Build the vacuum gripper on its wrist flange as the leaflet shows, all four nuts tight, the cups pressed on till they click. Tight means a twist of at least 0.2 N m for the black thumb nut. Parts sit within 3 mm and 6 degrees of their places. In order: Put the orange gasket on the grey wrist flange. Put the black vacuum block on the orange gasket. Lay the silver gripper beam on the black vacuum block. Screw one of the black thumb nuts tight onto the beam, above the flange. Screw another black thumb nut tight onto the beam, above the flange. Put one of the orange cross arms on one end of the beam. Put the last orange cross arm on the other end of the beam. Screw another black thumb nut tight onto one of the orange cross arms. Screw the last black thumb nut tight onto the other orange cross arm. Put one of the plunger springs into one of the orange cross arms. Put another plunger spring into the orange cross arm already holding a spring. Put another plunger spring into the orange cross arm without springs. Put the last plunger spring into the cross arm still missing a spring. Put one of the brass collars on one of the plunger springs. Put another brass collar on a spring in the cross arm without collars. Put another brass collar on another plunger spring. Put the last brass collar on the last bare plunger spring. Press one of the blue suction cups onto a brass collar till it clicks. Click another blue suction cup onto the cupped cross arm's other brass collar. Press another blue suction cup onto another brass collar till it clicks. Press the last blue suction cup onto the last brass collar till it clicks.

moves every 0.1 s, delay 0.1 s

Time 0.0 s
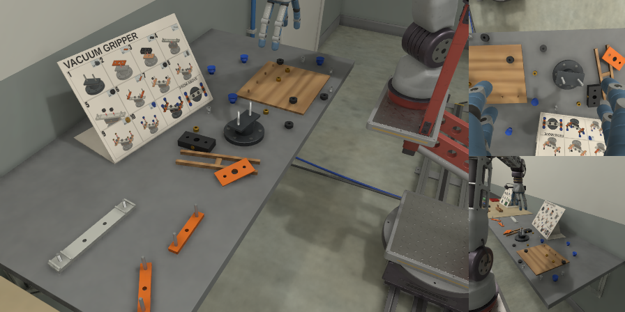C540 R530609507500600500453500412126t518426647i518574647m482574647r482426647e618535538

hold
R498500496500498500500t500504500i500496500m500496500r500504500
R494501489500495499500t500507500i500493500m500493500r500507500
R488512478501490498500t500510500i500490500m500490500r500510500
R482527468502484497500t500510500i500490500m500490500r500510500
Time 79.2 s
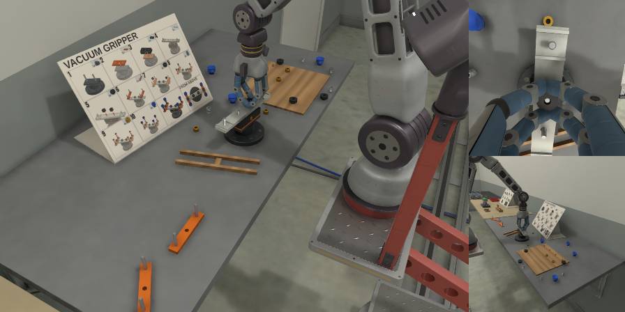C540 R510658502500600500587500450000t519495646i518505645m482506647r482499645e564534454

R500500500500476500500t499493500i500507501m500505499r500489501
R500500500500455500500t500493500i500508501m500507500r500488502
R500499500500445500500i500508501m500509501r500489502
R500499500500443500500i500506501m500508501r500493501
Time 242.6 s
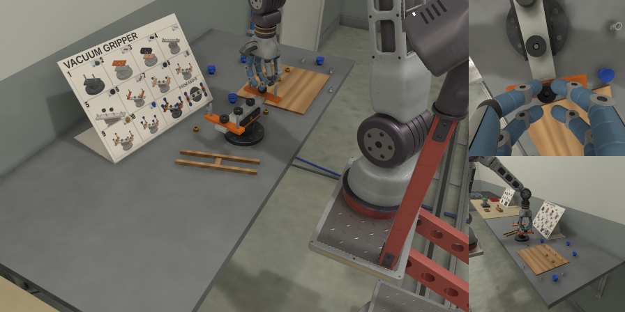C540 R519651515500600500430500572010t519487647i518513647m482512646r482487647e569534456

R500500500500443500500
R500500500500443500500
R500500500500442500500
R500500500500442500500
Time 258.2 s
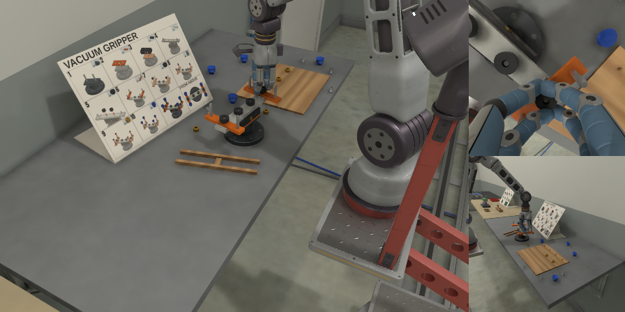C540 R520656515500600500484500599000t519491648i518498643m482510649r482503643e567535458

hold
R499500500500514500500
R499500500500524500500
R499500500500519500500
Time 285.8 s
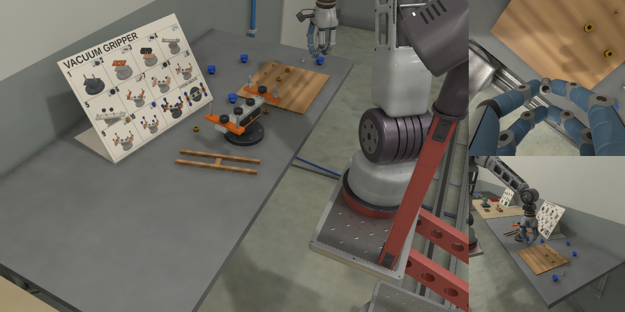C540 R565645555501600501471500596008t519487646i518511646m482506645r482494645e581538475

R465479452
R464482451
R463486451499500500500
R463490450
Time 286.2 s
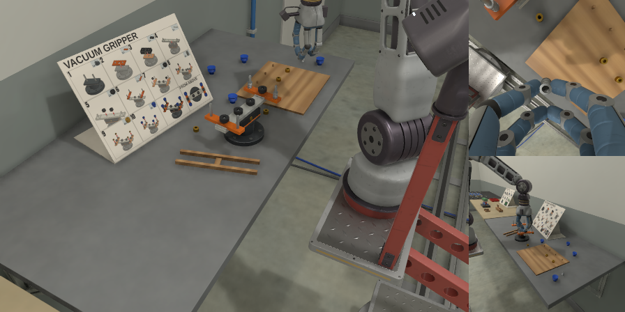C540 R551636534502600500471501596008t519487646i518511646m482506645r482494645e580532457

R462494449
R462498449499500500500
R462501450
R462505450499500500500
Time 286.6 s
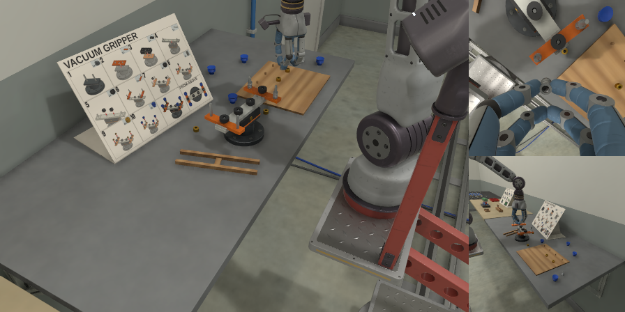C540 R535634512503600499471501596008t519487646i518511646m482506645r482494645e581530444

R462508449
R462510449499500500500
R462509450
R463509451
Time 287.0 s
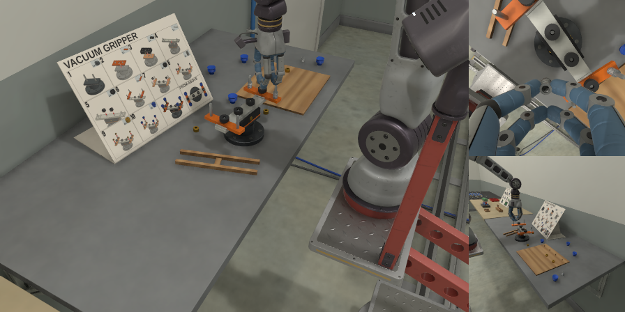C540 R520638490504600499471502596008t519487646i518511646m482506645r482494645e581529438

R465509454
R472507464498500500500
R481505476
R490503488
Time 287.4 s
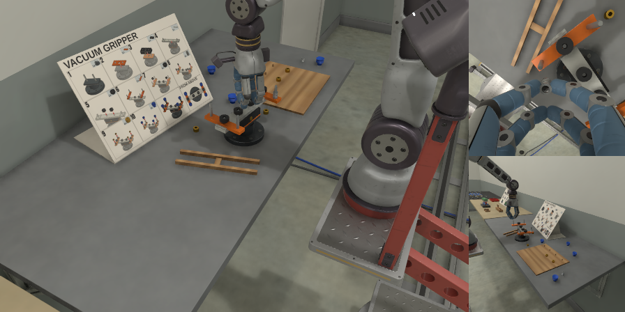C540 R507641473504600498471503596008t519487646i518511646m482506645r482494645e578530437

R496501496
hold
hold
R498503500
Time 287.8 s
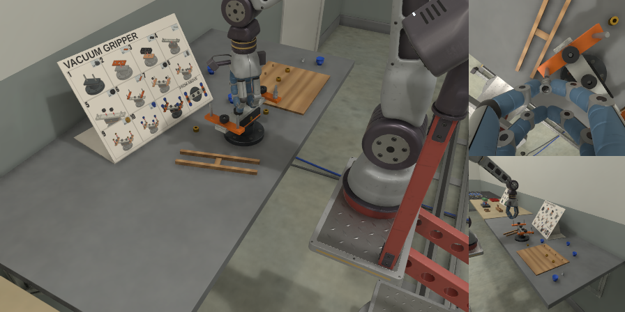C540 R506641471504600498471503596008t519487646i518511646m482506645r482494645e576530438

R497506500t500509496i500489496
R498507500
R500507500
R500506500
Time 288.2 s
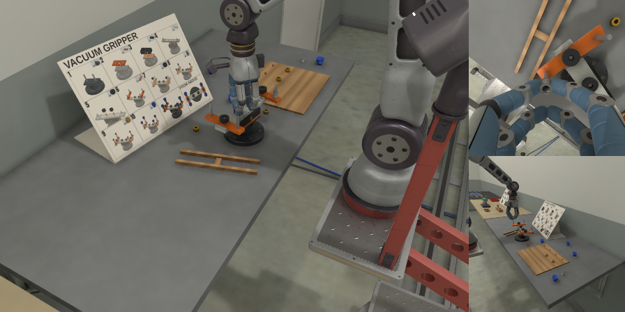C540 R505644471504600498471503596008t519487646i518512646m482506645r482494645e575530438

R500506500
R500507500
R500508500
R500511500
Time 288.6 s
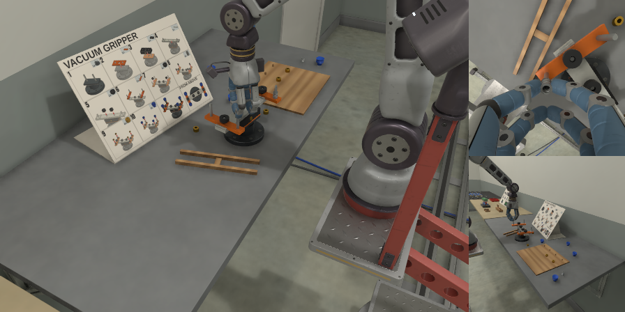C540 R505646471504600498471503596008t519487646i518512646m482506645r482494645e573530439

R500514500
R500516500
R500515500
R500511500
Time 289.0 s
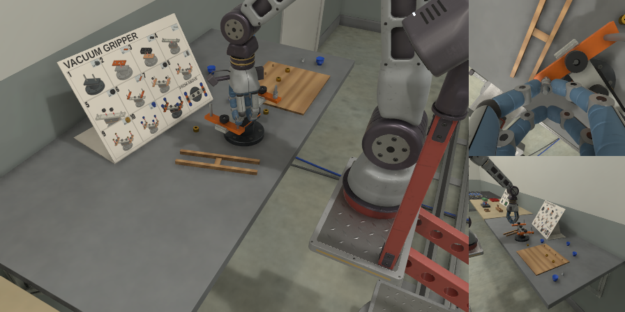C540 R505652471504600498471503596008t519487646i518512646m482506645r482494645e570531441

R500507500
hold
hold
hold
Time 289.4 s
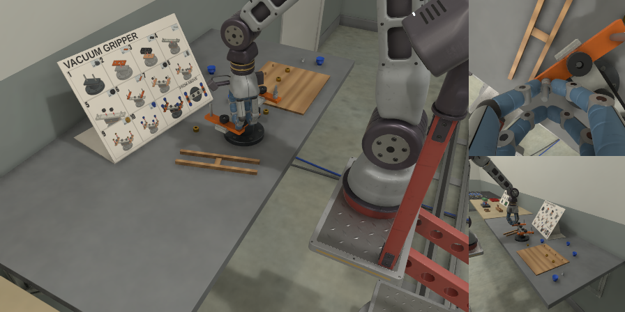C540 R505655471504600498471503596008t519487646i518512646m482506645r482494645e568531442

R499500501500499500500t500504499i500494498m500495498r500505498
Rt500500499i500499500m500499500r500501500
Rt500499500i500501500m500501500r500499500
hold
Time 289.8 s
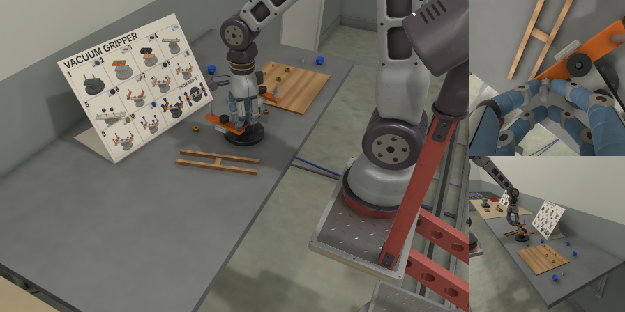C540 R505655471504600498470503595010t519486646i518512647m482507646r482494646e568531442

R500498500t500500499i500501500m500501500r500499500
R500495500500501500500t500499500i500502500
R501487501t500496500i500505500m500505500r500495500
R503479505500500500500t500491500i500508500m500513500r500487500
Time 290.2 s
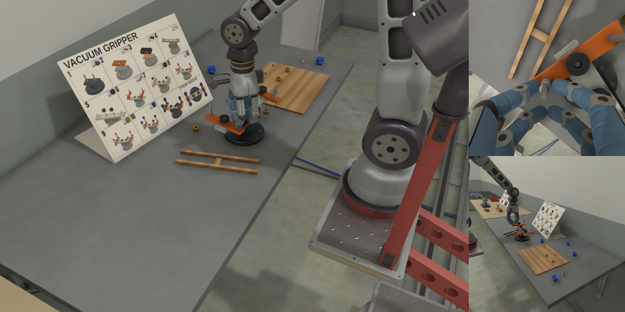C540 R505653471504600498471503596013t519485646i518514647m482508646r482492646e568531441

R509473520500497500500t500489500i500511500m500516500r500484500
R515472535500494500500t500488500i500512500m500516501r500484501
R521478548500493500500t500493501i500508500m500511501r500489501
R524486555501492500500t500498501
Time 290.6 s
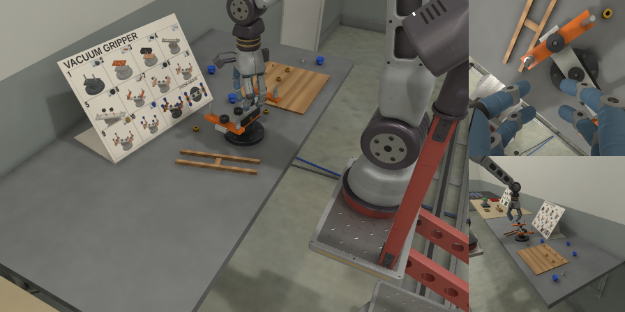C540 R508644479503600498467503594035t519473646i518524647m482522646r482478646e575530440

R525491558501491500500t500501500
R526492558501491500500
R526493559501491500500
R526493559501491500500
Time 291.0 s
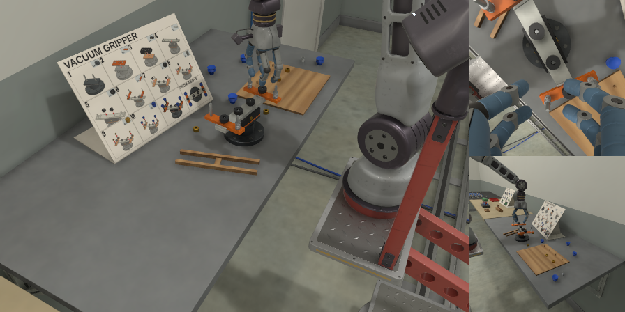C540 R520638506502600498454503589040t519472646i518528647m482528647r482472647e575531445

R525495559501491500500
R525498560501491500500
R526503559501491499500
R526506559501491500500
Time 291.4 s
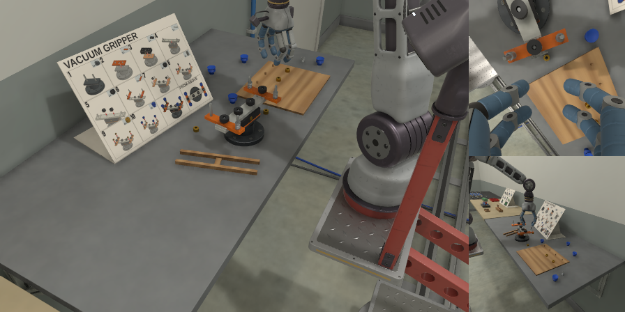C540 R529636528502600499444502583040t519472646i518528647m482528647r482472647e573533457

R525509559501491500500
R525512558501491500500
R525516557501491500500
R525519556501491500500
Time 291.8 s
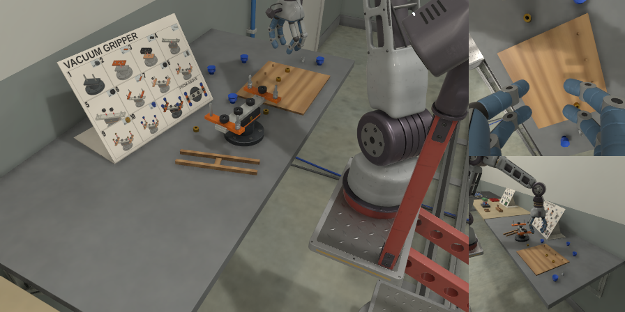C540 R541640556501600499433501574040t519472646i518528647m482528647r482472647e572539473

R524523555501491500500
R523525555501491500500
R523527554501491500500
R523527554501492500500
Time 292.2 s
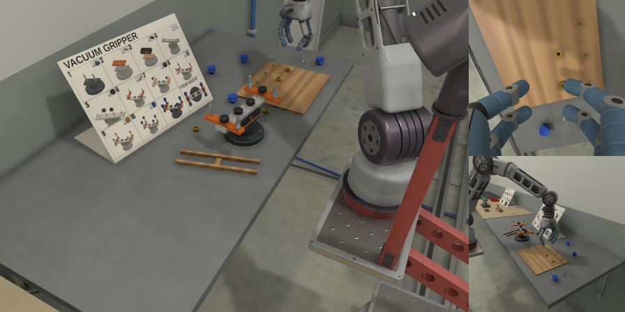C540 R550648577501600499424501565040t519472646i518528647m482528647r482472647e572550493

R523527554501492500500
R523528553501491500500
R522527551501492500500
R520525548500493500500
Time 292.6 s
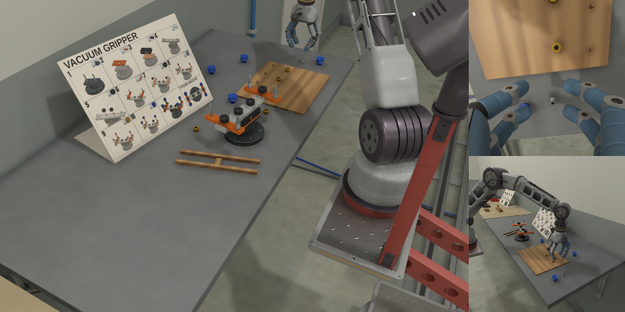C540 R559659599500600500417501555040t519472646i518528647m482528647r482472647e575567512

R516519538500494501500
R512514526501495501500
R506506513
R501503505
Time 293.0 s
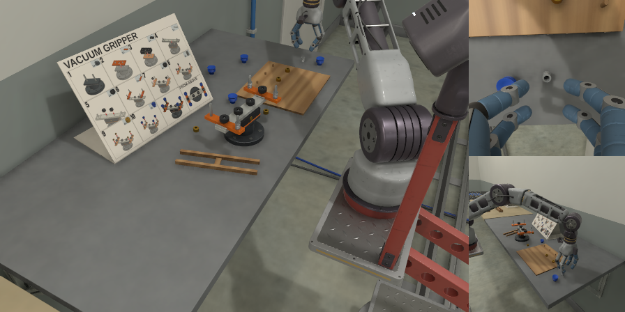C540 R567668617499600500412500547040t519472646i518528647m482528647r482472647e578585525

hold
hold
R500507499t500501500i500498500m500498500r500502500
R500515500t500505500i500495500m500495500r500505500
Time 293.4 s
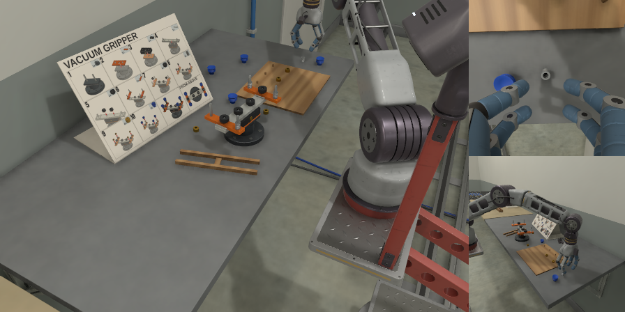C540 R567669617499600500412499547040t519472646i518528647m482528647r482472647e578586525

R500519500i500495500m500495500r500505500
R500517500t500505500i500495500m500495500r500505500
R500515499t500504500i500495500m500495500r500505500
R500514500t500504500i500495500m500495500r500505500
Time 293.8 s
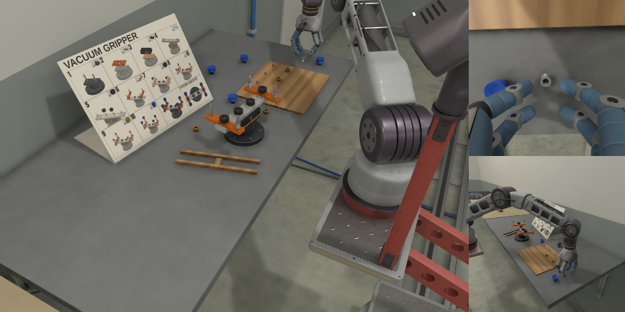C540 R567676617499600500412499547030t519477646i518523647m482523647r482477647e578588526

R500510500t500504500i500495500m500495500r500505500
R500506500t500504500i500495500m500495500r500505500
Rt500504500i500495500m500495500r500505500
Rt500504500i500495500m500495500r500505500
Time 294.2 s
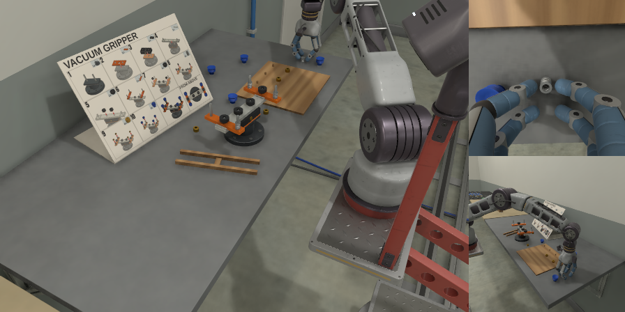C540 R567680617499600500412499547019t519482646i518517647m482517647r482483647e578590527

R500500500t500504500i500495500m500495500r500505500
Rt500504500i500495500m500494500r500505500
Rt500505500i500494500m500494500r500506500
Rt500499500i500500499m500494500r500506500
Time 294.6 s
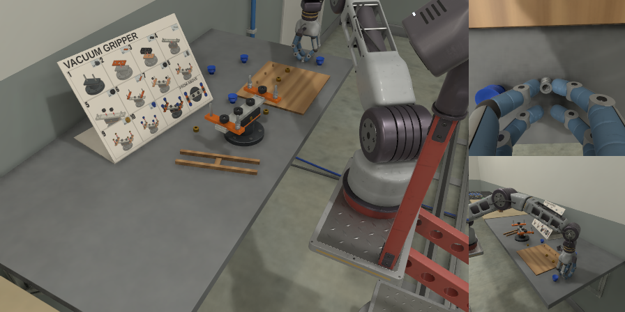C540 R567680617499600500412499547011t519486647i518513647m482511647r482489647e578590527

Ri500500499m500494500r500506500
Rt500504499i500494498m500497499r500503499
Rt500509497i500489496m500493496r500507496
Rt500511496i500484494m500489493r500511493
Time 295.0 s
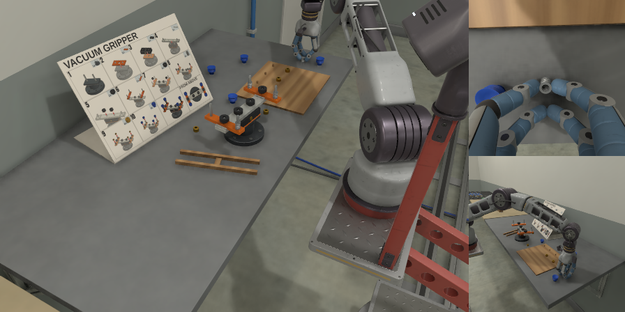C540 R567680617499600500412499547010t519486647i518512647m482507647r482493647e578590527

Rt500511496i500483494m500488494r500512494
Rt500510496i500484493
hold
hold
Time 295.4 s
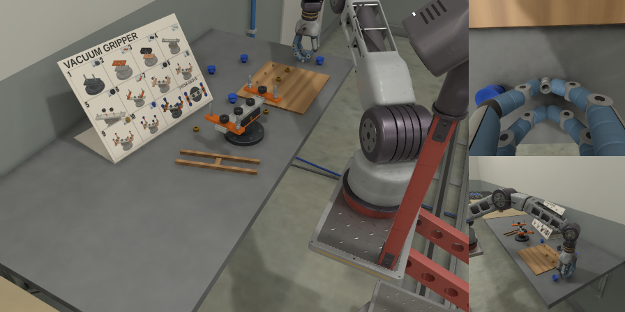C540 R567680617499600500412499547008t519487647i518511647m482506646r482494646e578590527

R500499500
R500496500
R500492500
R500488500
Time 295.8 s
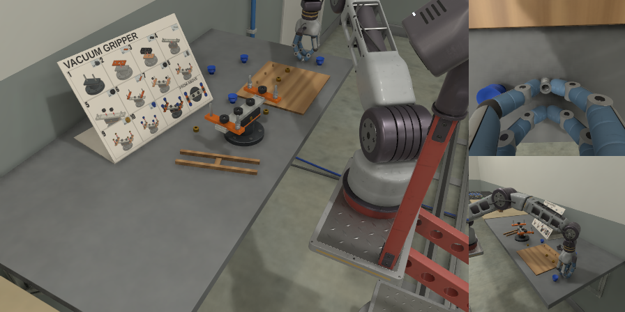C540 R567679617499600500412499547008t519487647i518511647m482506646r482494646e578589527

R500484500
R500480500
R500481500
R500485500
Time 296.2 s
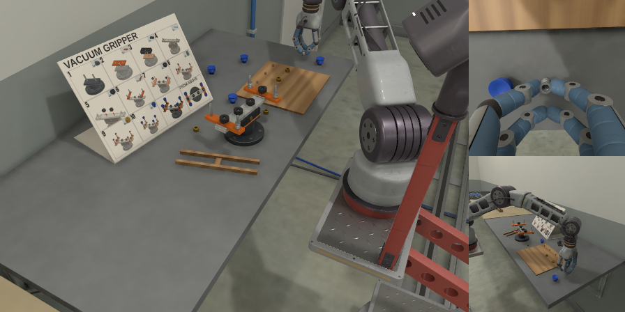C540 R567671617499600500412499547008t519487647i518511647m482506646r482494646e578587526

R500492500
hold
hold
hold
R494496492
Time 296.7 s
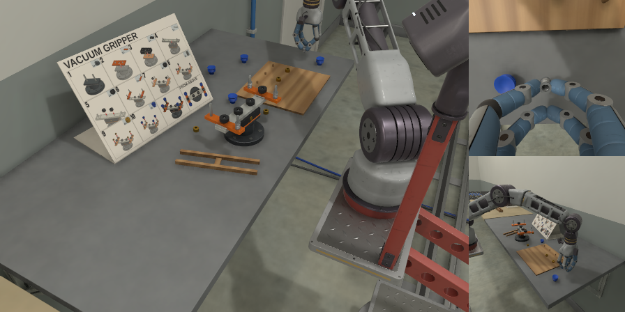C540 R567668617499600500412499547008t519487647i518511647m482506646r482494646e578586525

R488492482500499499500
R479486470500498499500
R473483460499497500500
R469478454500497500500
